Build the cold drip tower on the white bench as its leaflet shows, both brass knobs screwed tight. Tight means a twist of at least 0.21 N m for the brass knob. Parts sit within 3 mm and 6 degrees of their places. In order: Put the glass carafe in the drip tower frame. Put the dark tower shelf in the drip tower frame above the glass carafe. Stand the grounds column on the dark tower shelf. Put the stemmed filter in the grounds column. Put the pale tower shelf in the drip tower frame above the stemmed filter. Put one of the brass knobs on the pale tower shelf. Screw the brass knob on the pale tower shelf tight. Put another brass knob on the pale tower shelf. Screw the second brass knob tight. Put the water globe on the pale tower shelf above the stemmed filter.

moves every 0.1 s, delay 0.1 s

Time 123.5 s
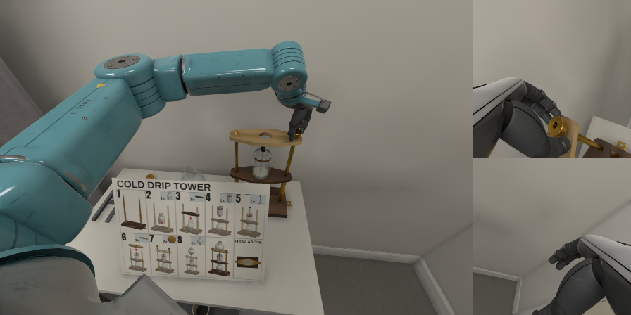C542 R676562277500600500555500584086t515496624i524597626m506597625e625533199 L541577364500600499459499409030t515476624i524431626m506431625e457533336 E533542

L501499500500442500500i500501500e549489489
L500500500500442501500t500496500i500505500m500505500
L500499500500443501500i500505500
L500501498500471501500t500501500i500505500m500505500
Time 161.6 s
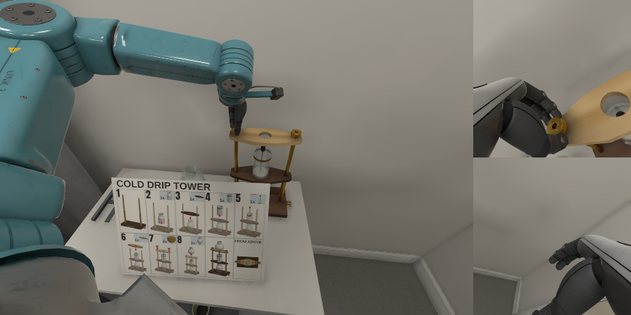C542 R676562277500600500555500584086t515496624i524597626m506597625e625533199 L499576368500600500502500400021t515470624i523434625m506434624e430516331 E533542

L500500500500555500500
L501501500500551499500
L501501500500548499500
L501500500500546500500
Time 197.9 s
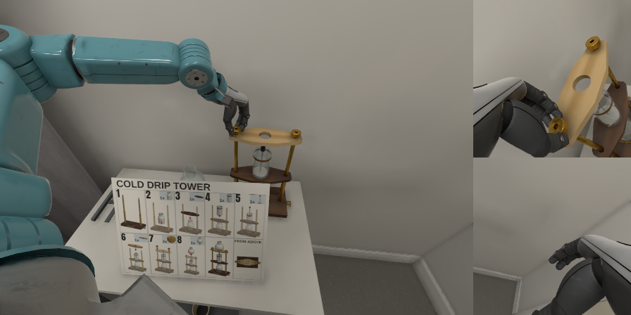C542 R676562277500600500555500584086t515496624i524597626m506597625e625533199 L499576368500600500437500422020t516470624i524435626m506436625e414522326 E533542

L500500500500516500500
L499500500500517500500t500479493i499513496
L500500500500515500500t499475491i498515495m500510496
L500500500500514500500t498473489i498516494m501511495
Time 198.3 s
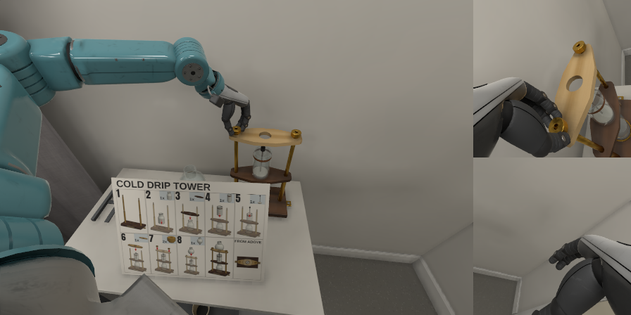C542 R676562277500600500555500584086t515496624i524597626m506597625e625533199 L499576368500600500422500437019t518470624i524435626m505437625e412524325 E533542

L500500500500513500500t497472489i497517494m501511495
L500500499500513500500
L501500499500513500500t496472489
L501500498499512500500
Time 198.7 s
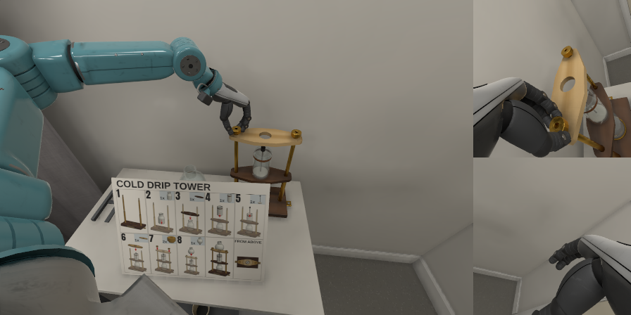C542 R676562277500600500555500584086t515496624i524597626m506597625e625533198 L499576368500600500412500453019t519470624i524435626m506438624e412525326 E533542

L501500498499508500500
hold
Lt495473489m500509496
hold
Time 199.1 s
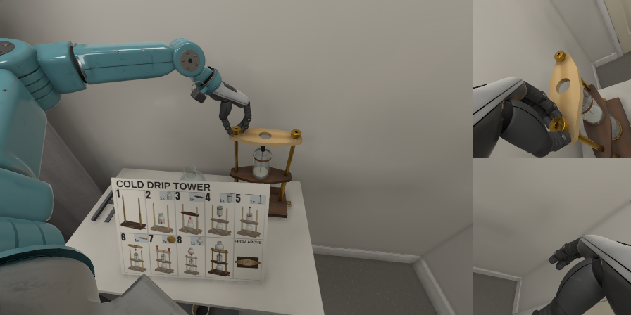C542 R676562277500600500555500584086t515496624i524597626m506597625e625533199 L499576368500600500407500462019t519470624i523435626m506438624e413526326 E533542

hold
Lt494473489
hold
hold
hold
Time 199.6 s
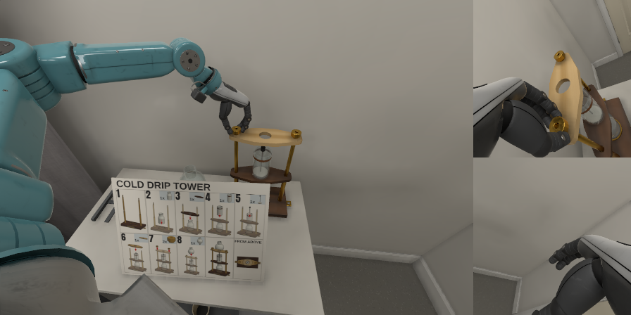C542 R676562277500600500555500584086t515496624i524597626m506597625e625533199 L499576368500600500407500462019t517470624i524434626m505438625e413526326 E533542

hold
Lt496486496i499509498m500505499
L501499498t501500500i500501500m500501500
Lt500501500i500499500m500499500
Lt500501500i500499500m500498500
Lt499501500i500498500m500497500
Lt499502500i500497500m500497500
Lt499509499i500492499m501491499
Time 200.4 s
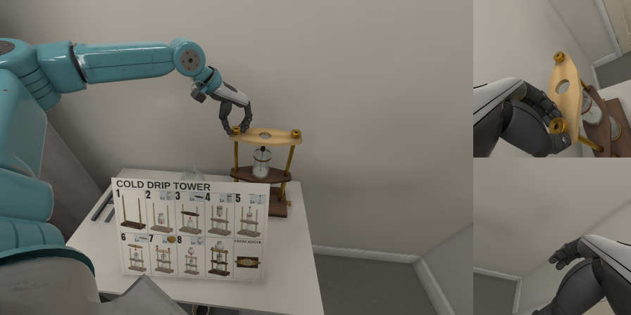C542 R676562277500600500555500584086t515496624i524597626m506597625e625533199 L499576368500600500407500463025t518473625i524432626m505435625e413526326 E533542

Lt498509499i500494499m501489499
Lt498506500m501492500
Li500499500m500498501
L500495500
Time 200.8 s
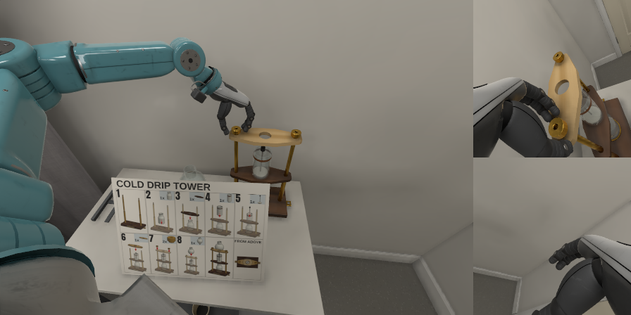C542 R676562277500600500555500584086t515496624i524597626m506597625e625533199 L499576368500600500407500463041t516481624i524426625m506425625e413526326 E533542

L499481500
L499466500500501500500
L496454500500504500500e502484497
L491454501500507500500t500503500i500496500m500496500
